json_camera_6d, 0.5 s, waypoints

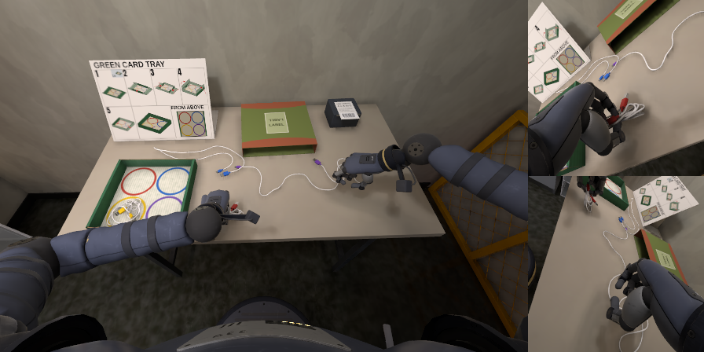R 258 29 673, 0 58 81, -92 -33 23, 6, tips 17 32 106, 18 62 108, 6 44 75, -10 40 66, -21 39 59. L -117 116 674, 0 54 84, 7 84 -54, 0, tips 17 -33 108, 19 -50 109, 6 -45 63, -10 -43 56, -22 -42 51. Base. Head 0 54. Camera 1461, 0 -58 -81
{"right": {"position": [0.258, 0.029, 0.673], "rotation": [-0.400, 0.743, -0.537, -0.916, -0.326, 0.232], "gripper": 0.006, "thumb": [0.017, 0.032, 0.106], "index": [0.018, 0.062, 0.108], "middle": [0.006, 0.044, 0.075], "ring": [-0.010, 0.040, 0.066], "little": [-0.021, 0.039, 0.059]}, "left": {"position": [-0.117, 0.116, 0.674], "rotation": [0.998, -0.058, 0.037, 0.069, 0.842, -0.535], "gripper": 0.000, "thumb": [0.017, -0.033, 0.108], "index": [0.019, -0.050, 0.109], "middle": [0.006, -0.045, 0.063], "ring": [-0.010, -0.043, 0.056], "little": [-0.022, -0.042, 0.051]}, "base": [0.000, 0.000, 0.000], "head": [0.000, 0.948]}

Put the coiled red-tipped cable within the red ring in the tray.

{"right": {"position": [0.259, 0.029, 0.673], "rotation": [-0.400, 0.743, -0.537, -0.916, -0.326, 0.232], "gripper": 0.007, "thumb": [0.018, 0.032, 0.106], "index": [0.018, 0.062, 0.108], "middle": [0.006, 0.044, 0.074], "ring": [-0.010, 0.040, 0.066], "little": [-0.021, 0.039, 0.059]}, "left": {"position": [-0.159, 0.052, 0.624], "rotation": [0.986, -0.139, 0.096, 0.168, 0.874, -0.455], "gripper": 0.000, "thumb": [0.018, -0.039, 0.102], "index": [0.022, -0.039, 0.101], "middle": [0.006, -0.045, 0.063], "ring": [-0.010, -0.043, 0.056], "little": [-0.021, -0.041, 0.051]}, "base": [0.000, 0.000, 0.000], "head": [0.001, 0.948]}
